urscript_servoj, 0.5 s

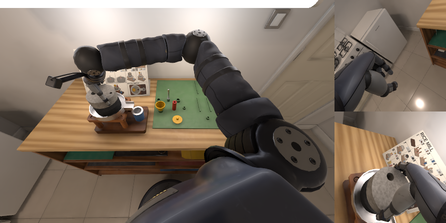R joints 100 22 -93 98 64 -74 69, 577 2 206, 1 -1 -100, 98 21 1, 96, tips 15 -13 121, 21 116 118, 4 116 120, -12 112 119, -28 108 100. L joints -33 52 70 136 63 -102 30, 302 501 199, 0 -1 -100, -88 -48 0, 10, tips 15 -29 124, 15 -64 126, 7 -44 74, -10 -40 66, -21 -40 60. Torso joints 708. Base. Head -34 52. Camera 115 -42 552, 52 -35 -78, -56 -83 0
servoj([1.7387, 0.3811, -1.6181, 1.7098, 1.1183, -1.2992, 1.1988]) # right
rq_move(0) # right
set_thumb([0.015, -0.013, 0.121]) # right
set_index([0.021, 0.116, 0.118]) # right
set_middle([0.004, 0.116, 0.120]) # right
set_ring([-0.012, 0.112, 0.119]) # right
set_little([-0.028, 0.108, 0.100]) # right
servoj([-0.5698, 0.9030, 1.2225, 2.3730, 1.0962, -1.7788, 0.5208]) # left
rq_move(229) # left
set_thumb([0.015, -0.029, 0.124]) # left
set_index([0.015, -0.064, 0.126]) # left
set_middle([0.007, -0.044, 0.074]) # left
set_ring([-0.010, -0.040, 0.066]) # left
set_little([-0.021, -0.040, 0.060]) # left
set_torso([0.708])
set_base([0.000, 0.000, 0.0000])
set_head([-0.5890, 0.8998])

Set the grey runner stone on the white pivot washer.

servoj([1.7245, 0.3839, -1.6244, 1.7216, 1.0969, -1.2955, 1.2116]) # right
set_thumb([0.011, 0.016, 0.125]) # right
set_index([0.020, 0.099, 0.123]) # right
set_middle([0.005, 0.105, 0.122]) # right
set_ring([-0.009, 0.102, 0.122]) # right
set_little([-0.028, 0.109, 0.099]) # right
servoj([-0.5701, 0.8989, 1.2266, 2.3751, 1.0972, -1.7799, 0.5178]) # left
rq_move(228) # left
set_index([0.016, -0.064, 0.126]) # left
set_little([-0.021, -0.040, 0.059]) # left
set_base([0.000, 0.000, 0.0003])
